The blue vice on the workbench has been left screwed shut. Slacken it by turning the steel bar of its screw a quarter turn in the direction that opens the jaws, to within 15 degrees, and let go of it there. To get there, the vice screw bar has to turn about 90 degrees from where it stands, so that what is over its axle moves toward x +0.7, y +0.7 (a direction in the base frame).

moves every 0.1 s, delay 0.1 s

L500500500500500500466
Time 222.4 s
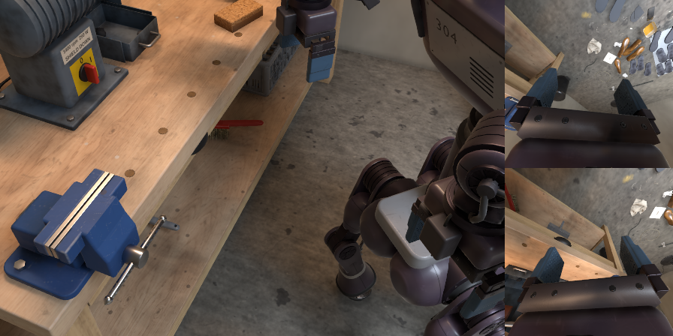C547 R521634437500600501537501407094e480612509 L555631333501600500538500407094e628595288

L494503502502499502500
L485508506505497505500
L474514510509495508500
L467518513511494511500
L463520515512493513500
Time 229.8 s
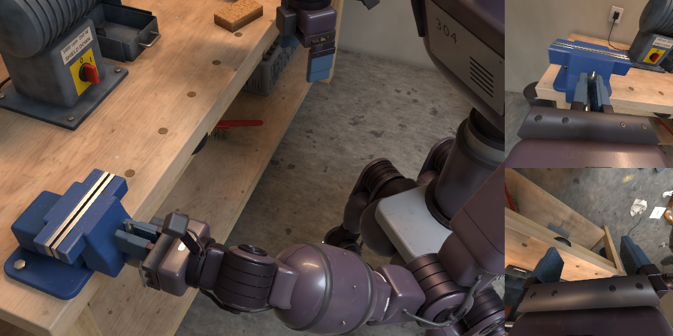C547 R521634437500600501538501407094e480612509 L454650361408500539539500592010e572689360

L513502495500500500540
L522498491500500501540
L535499486500500501540
L544500481500500500540
L546501481
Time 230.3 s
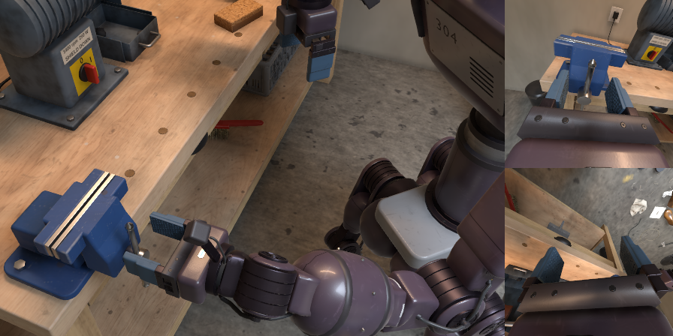C547 R521634437500600501538501407094e480612508 L462650358408500538538500592068e579693358

L540500484
L524500491
L509500496
L500501500
hold
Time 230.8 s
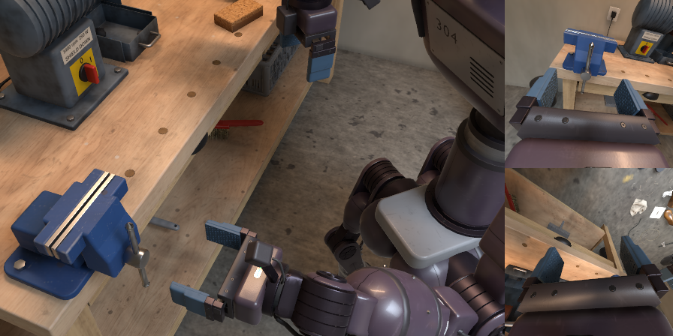C547 R521634437500600501538501407094e480612509 L478650351408500538538499592094e591697355

hold
L500500500
hold
hold
hold
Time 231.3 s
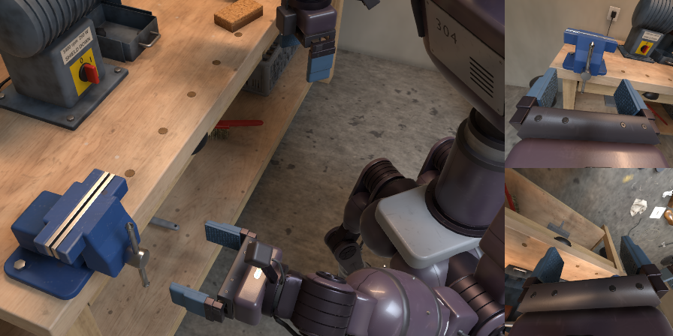C547 R521634437500600501538501407094e480612508 L478650351408500539539499592094e591697355

hold
hold
hold
hold
hold
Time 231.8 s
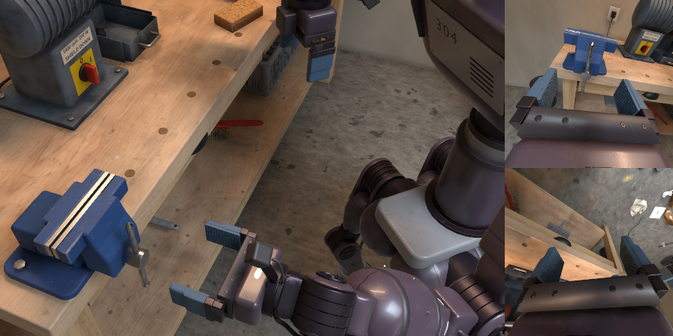C547 R521634437500600501538501407094e480612509 L478650351408500539539499592094e591697355

done
